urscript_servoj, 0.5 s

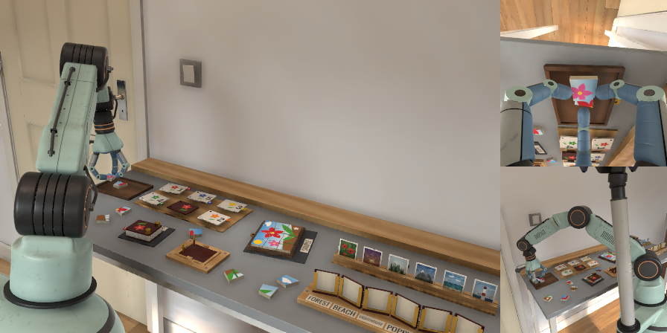R joints -38 42 71 -14 63 73, 464 346 832, 0 -12 -99, 88 -47 6, 34, tips 0 -26 133, 23 13 132, -19 11 131. Torso joints 182. Base. Camera -587 -695 1427, 83 43 -36, 47 -88 3
servoj([-0.6621, 0.7412, 1.2396, -0.2367, 1.1013, 1.2675])
rq_move(194)
set_thumb([0.000, -0.026, 0.133])
set_index([0.023, 0.013, 0.132])
set_middle([-0.019, 0.011, 0.131])
set_torso([0.182])
set_base([0.000, 0.000, 0.0000])

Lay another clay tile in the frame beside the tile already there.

servoj([-0.6581, 0.7480, 1.2407, -0.2340, 1.0915, 1.2900])
rq_move(202)
set_thumb([0.000, -0.025, 0.131])
set_index([0.021, 0.010, 0.131])
set_middle([-0.020, 0.011, 0.131])
